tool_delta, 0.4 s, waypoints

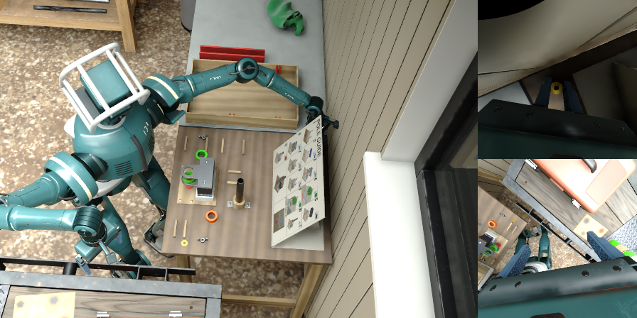R -327 1460 612, 0 100 0, -62 0 -78, 110. L 395 1849 1266, 23 96 -18, -62 0 -78, 24. Base. Camera 1871, 3 84 54, 100 -4 0

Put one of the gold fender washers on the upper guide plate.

R499500500 L456512422498495529488 B500500500
